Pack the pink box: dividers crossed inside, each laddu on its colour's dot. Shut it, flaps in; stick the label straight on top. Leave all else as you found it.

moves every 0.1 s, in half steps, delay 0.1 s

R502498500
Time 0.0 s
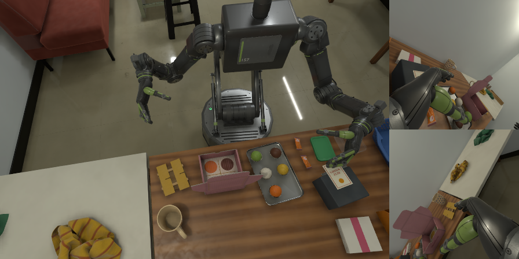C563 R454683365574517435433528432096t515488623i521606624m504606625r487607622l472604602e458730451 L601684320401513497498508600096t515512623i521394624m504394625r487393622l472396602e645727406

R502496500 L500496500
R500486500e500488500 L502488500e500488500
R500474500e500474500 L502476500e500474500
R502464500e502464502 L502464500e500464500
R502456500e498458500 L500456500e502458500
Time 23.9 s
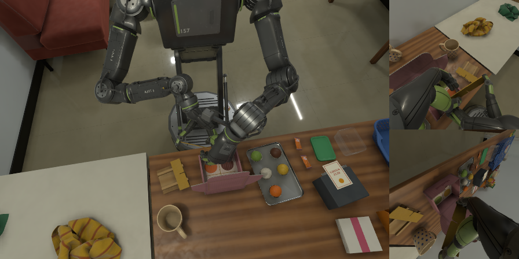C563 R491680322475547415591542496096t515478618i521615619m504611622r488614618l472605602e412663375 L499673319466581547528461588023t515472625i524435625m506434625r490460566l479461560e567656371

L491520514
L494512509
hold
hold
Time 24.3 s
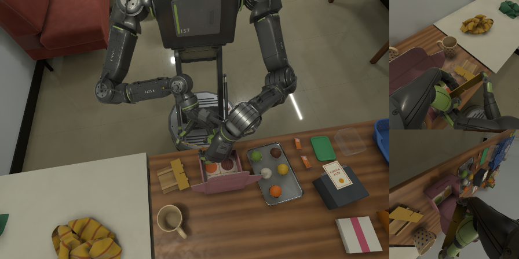C563 R491680322475547415591542496096t515478618i521616619m504611622r488614618l472605602e412663375 L497677321466582547527461588023t515472625i524435625m506434625r490460566l479461560e567659373

Lt500494500i500505500m500505500
hold
Lt500494500i500505500m500505500
Lt500495500i500505500m500505500
Lt500495500i500505500m500505500
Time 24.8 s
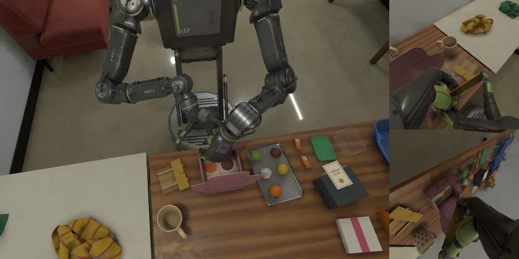C563 R491680322475547415591542496096t515478618i521616619m504611622r488614618l472605602e412663375 L497677321466582547527461588010t515465625i524441625m506440625r490460566l479461560e567659373

Lt500495500i500505500m500505500
Lt500495500i500505500m500505500
Lt500495500i500506500m500505500
Lt500497499i499502499m500501499
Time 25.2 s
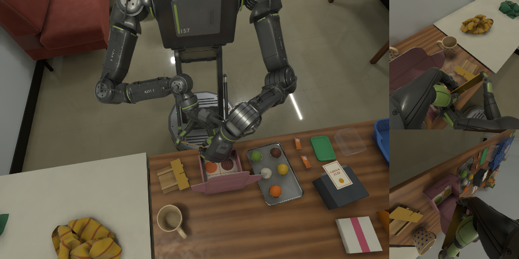C563 R491680322475547415591542496096t515478618i521616619m504611622r488614618l472605602e412663375 L497677321466582547527461588000t515460625i524445626m507445626r490460566l479461560e567659373

Lt501487494i498506496m499505496r500500498l500500498
Lt503477489i497510495m499510494r500500497
Lt504474487i497513494m499512493r500500497l500500497
R500498502 Lr500500497
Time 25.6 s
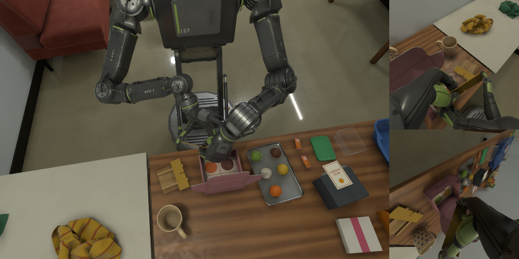C563 R491680322475547415591542496096t515478618i521616619m504611622r487614618l472605602e412663375 L497677321466582547527461588000t515457623i523446625m507446625r490460564l479461557e567659373

Lt503476488r500500497l501500498
Lm498512494r500500497l501499498
L500496502r500500497l501499498
hold
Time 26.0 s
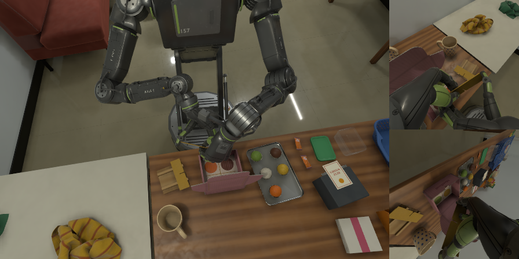C563 R491680322475547415591542496096t515478618i521616619m504611622r487614618l472605602e412663375 L497677321466582547527461588000t515457623i523446625m507446624r490460561l479460555e567659373

Rt499507502i500491503m500496501r500494502 L498496500r500499497l500500498
hold
Ll500500498
L500496502
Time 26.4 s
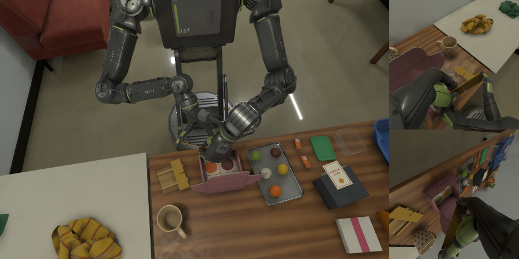C563 R491680322475547415591542496096t516478618i521615619m504611622r487613618l472605602e412663375 L497677321466582547527461588000t515457623i523446625m507446624r491459558l479460553e566659373

Rt500503502i500496502m500498501r500497501 Lr499499499l500499499
Rt499500500i500500501m501500500r501500500
Rt498498499i500502499m500502499r500502499l500502498
Rt499497498i500503497m500504497r500505497l500504497 Lt503476489r500499499l500499499
Rt502493495i500511491m500508493r500512491l500513490
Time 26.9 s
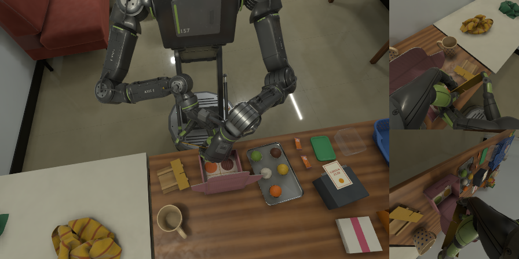C563 R491680322475547415591542496096t516476617i521617619m504612622r487614618l472605601e412663375 L497677321466582547527461588000t515457623i523446625m507446624r490458557l478459551e566659373

Rt503490491i500509492m500512491l499513490
Rt498493492i500505496
Rt498499498m500505497l499505495
R502492512t498502502i500499501l499504496
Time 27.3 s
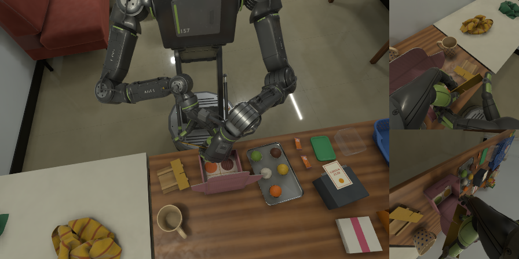C563 R491680322475547415591542496096t516466608i521626611m504625613r487626609l472618592e412663375 L497677321466582547527461588000t515457624i523446625m507446624r490458556l478458551e566659373

R509482531t500502503
R508488549502504498500 L504488497
R499508564504514491500 L512472489
R487530566507522484500 L519464486495496503500
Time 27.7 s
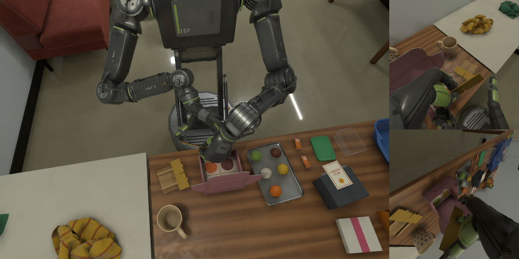C563 R492678328475548416591541496096t515468611i521625612m504625612r487626609l471621588e413664375 L497676321466582547527461588000t515457624i523446625m507446624r490458556l478458551e566659372

R478542560508524478500 L525468493486490509500
R469546549509526476500 L527476502478484513500
R465542540510528478500 L529484512475482516500
R465536530510528478500 L530488516475480516500
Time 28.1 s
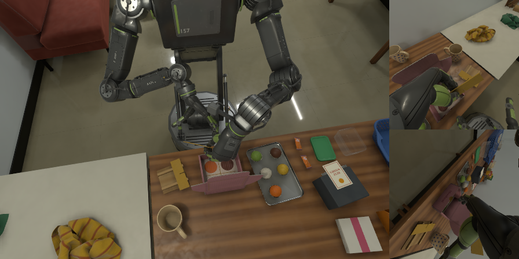C563 R487687341468557424594528482096t515468611i521625612m504625612r487626609l471621588e410673385 L502670318459583536523471593000t515457624i523446625m507446624r490458556l478458551e572659374

R464534522512528477500 L529492521475480516500
R462530512512526477500 L527492523475482516500
R460524504510526478500 L527492523475482516500
R458518496510526478500 L528494525475482516500
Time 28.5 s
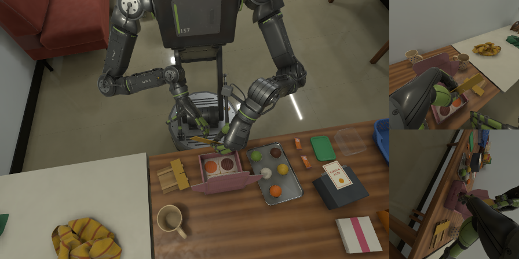C563 R479695346465569437592514464096t515468611i521625612m504625612r487626609l471621588e403678396 L507668321445583513511492599000t515457624i523446625m507446624r490458556l478458551e581668386

R459516488511526475500 L529494529473482516500
R459514480511526475500 L529496529473482516500
R461510471512526477500 L527496529475484517500
R462506465512526477500e480488504 L524498528475484517500
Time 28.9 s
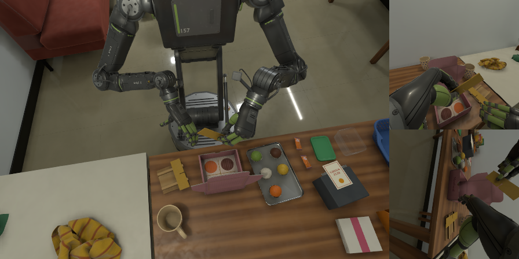C563 R471699343467580450585502447096t515468611i521625612m504625612r487626609l471621588e396677403 L513667326436576488497513599000t515457624i523446625m507446624r490458556l478458551e588677401

R465502460512526477500 L523500524475482517500
R468502456514526477500 L518500519481486514500
R473500448514526477500 L508498511
R478500443514526477500
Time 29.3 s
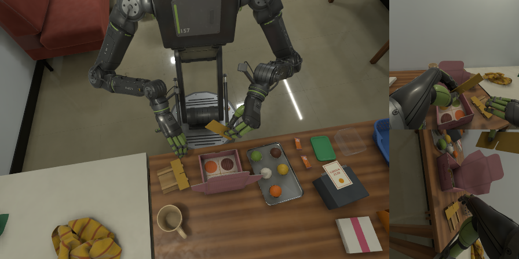C563 R463701335473590465572495431096t515468611i521625612m504625612r487626609l471621588e393675403 L518666330430564468482528594000t515457624i523446625m507446624r490458556l478458551e590684417

R486502442514524477500
R496504442514524477500
R508504439516526478500
R521508443516526478500 L501498504498500500500
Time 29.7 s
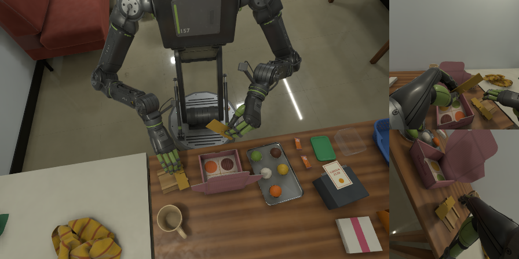C563 R461702323484597480556492418096t515468611i521625612m504625612r487626609l471621588e397676399 L518666330430563467482529594000t515457624i523446625m507446624r490458556l478458551e590685418

R538514445516526478500
R546518456515522483500
R547516470512516487500
R536512484506510491500
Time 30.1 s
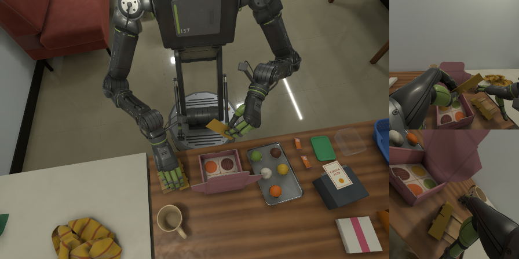C563 R470706311498600496538498407096t515468611i521625612m504625612r487626609l471621588e413678389 L518666330430563466482530594000t515457624i523446625m507446624r490458556l478458551e590685419

R516506497 Lt503477489m498513493r500499500
R502500502
hold
hold
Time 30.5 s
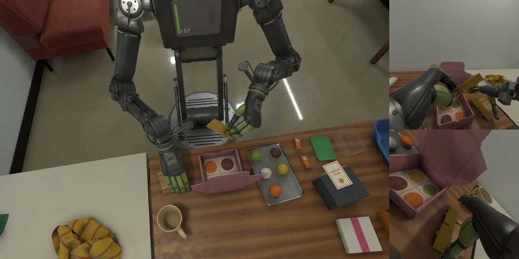C563 R473708309501600498535498406096t515468611i521625612m504625612r487626609l471621588e415678388 L518666330430563466482530594000t515458624i523446625m508446624r490457556l478458551e590685419

hold
hold
R498498502500502500500
hold
R498498502
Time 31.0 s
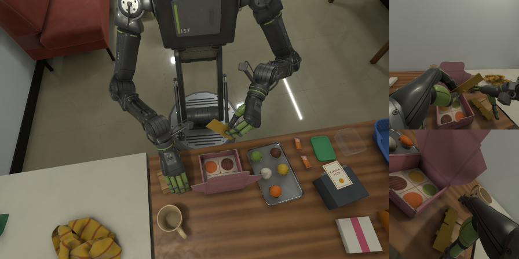C563 R473708309501600498534498406096t515468611i521625612m504625612r487626609l471621588e415679388 L518666330430563466482530594000t515458624i523446625m508446624r490457556l478458551e590685419

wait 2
R503512504
R506524507500498500500
R506532507
R503530504
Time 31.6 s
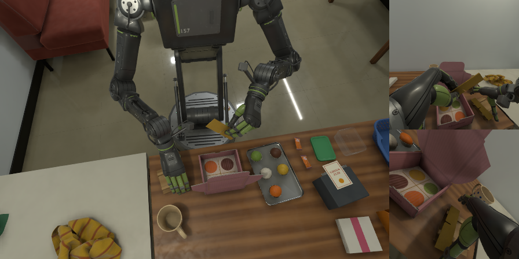C563 R474711310501600498535498406096t515468611i521625612m504625612r487626609l471621588e415679389 L518666330430563466482530594000t515458624i523446625m508446624r490457556l478458551e590685419

R503528504
R500524502
R500512502
hold
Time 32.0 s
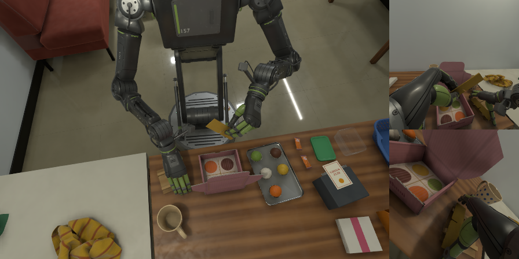C563 R474717310501600498535498406096t515468611i521625612m504625612r487626609l471621588e416681391 L518666330430563466482530594000t515458624i523446625m508446624r490457556l478458551e590685419

Li498512495m497514493
Rt500504503i500492506m500495505r500494505l501494506
Rt500511507i500486510m500489509r500488509l501489510
Rt500512507i500486509m500488508r500487509l501489510 Li498511495
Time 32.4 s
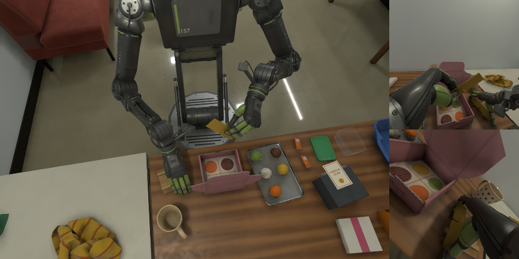C563 R474718310501600498535498406096t515469612i521624613m504624614r487625610l471620590e416681391 L518666330430563466482530594000t515458624i524446625m508447625r490457556l478458551e590685419

Rt500509505i500493504m500487507r500488507l500490507
Rt500501500i500496501m500501498r500497501l500497502 Li497510496
Rt500501500i500495502
Rt499502500m500503497r501499500
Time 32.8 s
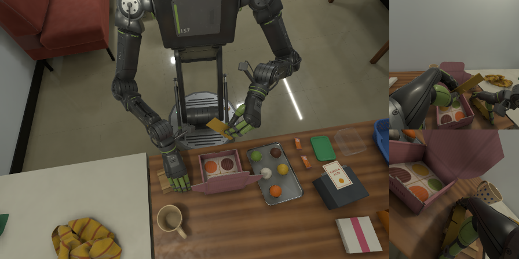C563 R475717310501600498535498406096t515474615i521615619m504614621r487613618l472607600e416681391 L518666330430563466482530594000t516458624i525446625m508447625r490457556l478458551e590685419

R498496500t500506502i500493503m500497501r501501500l500497502
R498490500t499506502r500501500
R500474502i500492503m500497502r500499500
R500456502t499502501r500497501
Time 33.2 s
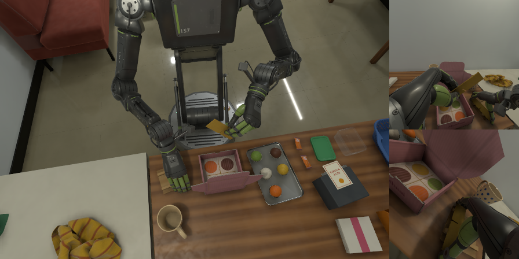C563 R474717310501600498535498406096t516478617i521615619m504614620r488615617l472606601e416681391 L518666330430563466482530594000t516458624i524446625m508447625r490457556l478458551e590685419

R500448502
R498452502
R498470502
R500488502
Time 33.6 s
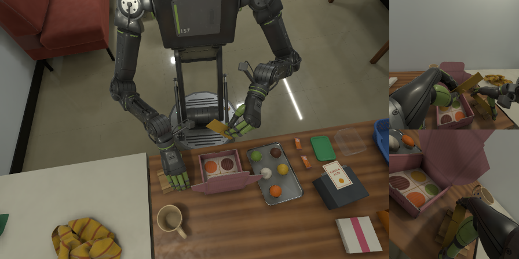C563 R474708310501600498535498406096t516479618i521615619m504613621r488614617l472605602e416679389 L518666330430563466482530594000t516458624i524446625m508447625r490457556l478458551e590685419

hold
hold
R506482509498500492500t497502500i500490504m501498501 Lt502478490m497513492
R514462518495502485500t497507502i499487505m501496501r500497501 Lt502480491i498509496m497512493
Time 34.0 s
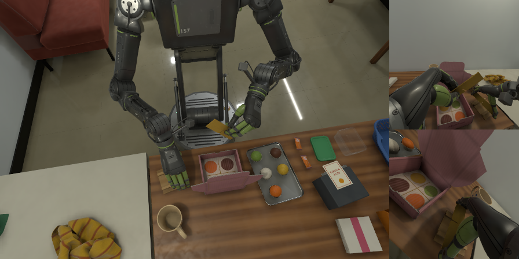C563 R475706310501600498535498406096t516479618i521615619m504613621r488614617l472605602e416679388 L518666330430563466482530594000t516458624i524446625m508447625r490457556l478458551e590685419

R521448524493502477500t498508503 Lt501482492i498508497m498510494
R526442527493502469500m500496501r500496501 Lt501483493m499508496
R526446527493504467500 Lt501484493i498507497m500507496
R528454525493502467500 Lt501485494m499508496
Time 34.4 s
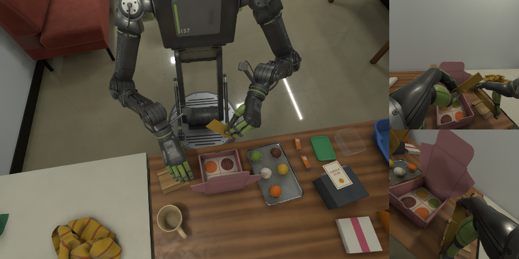C563 R480695315521598493532487406096t515479618i521615620m504613621r488614617l472605602e414681392 L518666330430563466482530594000t515458624i524446625m506447625r490457556l478458551e590685419

R529460522495502464500 Lm499508496
R531464520495502464500e502516528 L498498500t501486494
R537468519495502464500 L491506498498498498500
R541470518495500466500 L483514495493498497500i498506498m500507497
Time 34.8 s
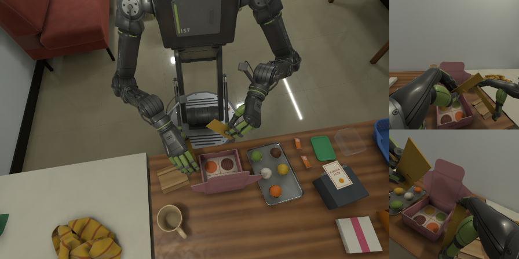C563 R488686320545589489525476406096t516479618i521615620m504613621r487614617l472605602e414684398 L518666330430563466482530594000t515458624i524446625m505446625r490457556l478458551e589685419

R546470517497500466500 L478518494493496497500t502486495
R550468514497502466500 L480514494494496499500
R548470513498500472500 L489510496496498499500i499507497m500507496
R541474510498500480500t497507502i500487505r500497501 L496502501
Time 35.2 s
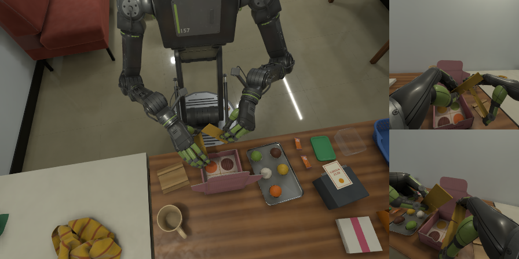C563 R499679323566574487517468407096t516479618i521615620m504613621r487614617l472605602e420689403 L514670328432562462480534592000t515458624i524446625m506446625r490457556l478458551e584688420

R524486507499500488500
hold
hold
R498498500
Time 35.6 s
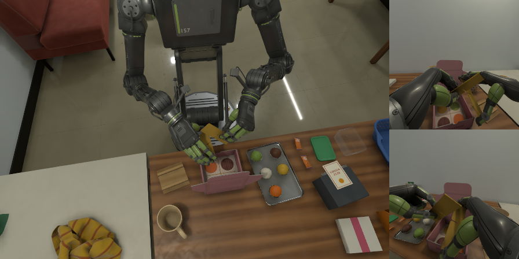C563 R503677324571569487515467407096t515479618i521615620m504613621r487614617l472605602e424691404 L514670328432562461480535592000t515458624i524446625m506446625r490457556l478458551e583688420

L500500500498500502500t501483493i498507497m499509495
L495514497496500511500t502477490i497510496m499512494
Rt498506501m500496501r500496502 L490526492495502517500t502476489i497511496
L486524493m498513493
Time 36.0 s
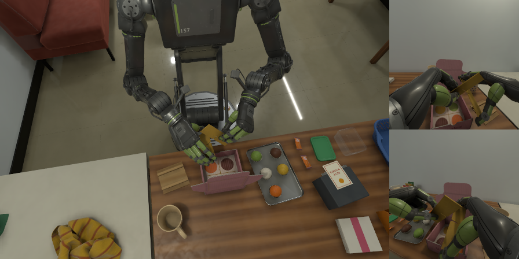C563 R503677324571569487515467407096t515479618i521615620m504613621r487614617l472605602e424690404 L513673327429558461478535591000t515458624i524446625m507446625r490457556l478458551e583689422

L484514493500498502500i497512495
L483510495501496494500t503476489
Rt499505502r500495502 L481508496502496491500m502510495
L483510495501498494500
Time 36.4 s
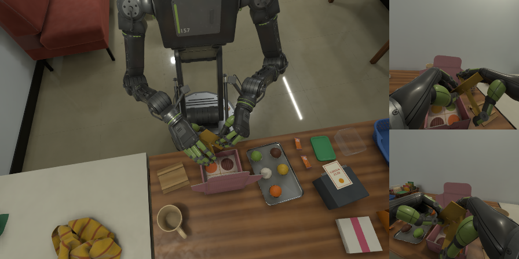C563 R503677323571570487515467407096t514479618i521614620m504613621r487614618l472605602e424690404 L510676326429558460477535591000t514458624i524447625m502447624r490457556l478458551e579691423

L481510496501500496500
L481512496501498496500t503476489m501512493
L480512494501498494500
Rt502506502i500489504r501495502 L481512496503498493500
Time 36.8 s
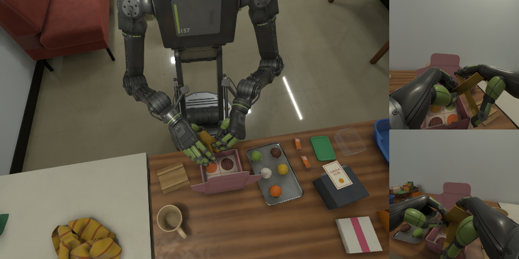C563 R503677323571570487515467407096t513478617i521614620m503612621r487614618l472605602e424690404 L506679324432561459477536591000t514458624i524447625m504446625r490457556l478458551e573693422

L481510496
L487508497
L494504499500500498500
R505494505
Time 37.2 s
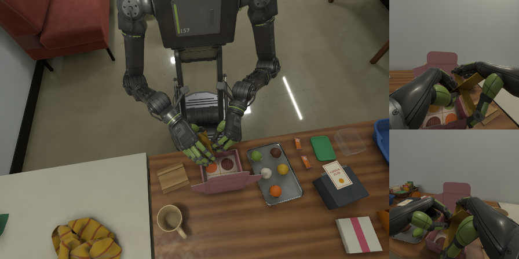C563 R502677323571570487515467407096t514478617i520614620m503612621r487614618l472605602e424690404 L504680323433562459477536591000t514458624i524447625m504446625r490457556l478458551e571693421

Rt502506502m501496501r501494502
Rt499505503i500492503m501497501r500495502
Rt499501501i500497501m500499500r500499501
Rt500499499i500501499m500501499r500501499l500501499
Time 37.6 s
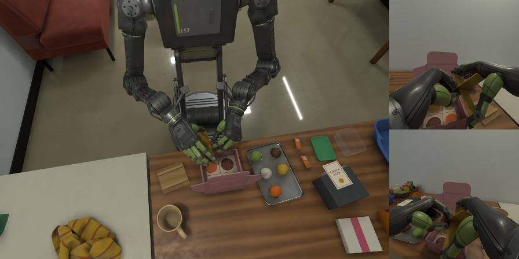C563 R503677323571570487515467407096t513477617i520614620m503612622r486613618l472605602e424690404 L504680323433562459477536591000t514458624i524447625m504446625r490457556l478458551e571693421

Rt505498499i500503498m500504498r501503498l500503498
Rt503496497i500505497m500505497r501504497l500506496
Rt501490492i501512491m501511492r501508493l499513490
Rt498494496i501509493r500508494l499512490
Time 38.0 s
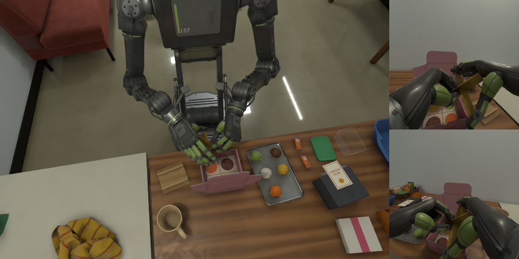C563 R503677324571569487515467407096t515471614i520621616m503619617r487619614l471612597e424690404 L504681323434563459478535591000t514458624i524447625m504447625r490457556l478458551e570693421

Rt500497497i501504495r500507494 Lt502477489i497512495
R496496503i500500499l500504496
R485482507
R471464510498500500500
